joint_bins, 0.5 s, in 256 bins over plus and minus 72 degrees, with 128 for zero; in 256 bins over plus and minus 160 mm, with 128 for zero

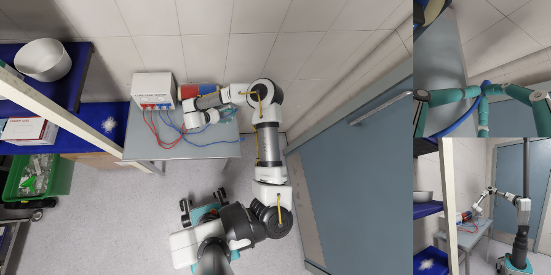R joints 119 18 -136 96 -106 100 27, 589 -303 54, 23 -83 -50, -77 -47 43, 6, tips 0 -9 199, 8 4 200, -7 6 200. Torso joints 247. Base. Camera 150 -21 944, 34 -10 -93, -28 -96 0

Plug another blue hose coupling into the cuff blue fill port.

134 127 126 157 109 121 132 0 128 128 128 128 128 128 128 128 128 128 128 128 128
